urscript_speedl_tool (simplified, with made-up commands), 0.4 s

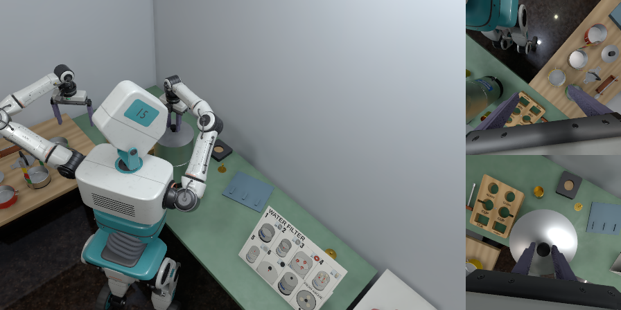R -151 1235 1349, 0 100 0, 87 0 -49, 43. L -579 1180 1268, 0 100 0, -100 0 -5, 128. Base. Camera 1586, 8 72 69, 99 -11 0

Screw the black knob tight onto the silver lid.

right: speedl(in_tool([-0.001, 0.001, -0.001, 0.00, 0.00, -1.96]), a=5)
right: rq_move(169)
left: speedl(in_tool([0.000, 0.000, 0.000, 0.00, 0.00, 0.00]), a=5)
left: rq_move(0)
set_base([0.000, 0.000, 0.000])
